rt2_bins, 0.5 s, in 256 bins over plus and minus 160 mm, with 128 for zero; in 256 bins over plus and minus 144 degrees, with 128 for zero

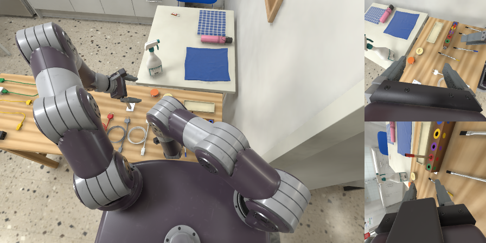R 401 69 141, 78 -1 -63, -58 -38 -71, 50. L 493 278 288, 42 -54 -73, -91 -30 -30, 94. Camera 5 10 983, 45 5 -89, 11 -99 0

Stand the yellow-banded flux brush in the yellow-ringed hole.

0 117 158 106 159 146 97 120 128 128 128 128 128 128 0
